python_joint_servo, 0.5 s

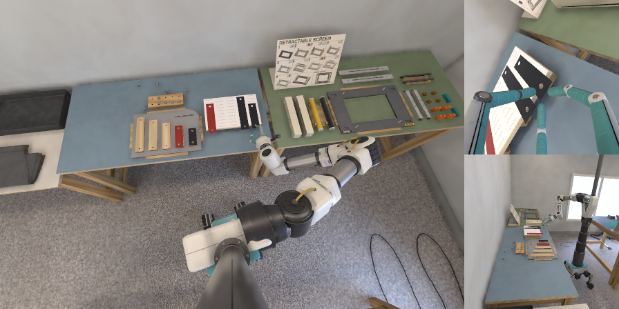R joints 65 72 -123 126 -21 -66 -61, 512 -331 95, 80 -15 -58, -57 11 -81, 23, tips 0 -18 200, 16 9 200, -15 9 199. Torso joints 498. Base. Camera 27 -27 1137, 34 -10 -93, -30 -95 0
arm.servo_j([1.134, 1.260, -2.154, 2.204, -0.363, -1.150, -1.073])
arm.gripper.move(0.023)
arm.move_thumb(0.000, -0.018, 0.200)
arm.move_index(0.016, 0.009, 0.200)
arm.move_middle(-0.015, 0.009, 0.199)
torso.move(0.498)
base.move(0.000, 0.000, 0.000)

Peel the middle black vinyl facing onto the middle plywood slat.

arm.servo_j([0.948, 1.126, -2.103, 1.929, -0.687, -1.233, -0.821])
torso.move(0.497)
